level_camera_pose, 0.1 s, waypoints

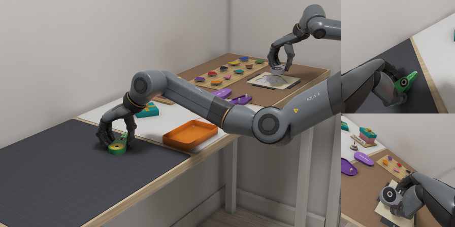R 394 577 1901, -4 100 -2, -78 -2 62, 34, tips 17 21 124, 26 73 125, 6 71 124, -14 68 121. L -164 640 1403, 0 100 6, 95 2 -31, 36, tips 17 -17 124, 26 -70 125, 6 -70 125, -15 -71 121. Camera 659, -1 37 93, 100 2 0
R599644725496600498422498562034t500500500i500500500m500500500r500500500 L459660601500600506595502469036t500500500i500500500m500500500r500500500

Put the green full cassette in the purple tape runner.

R598644725495600498422497562019t502522495i499486497m500494498r500497499 L459660601500600506595502469017t503465489i499518495m500511497r500504499
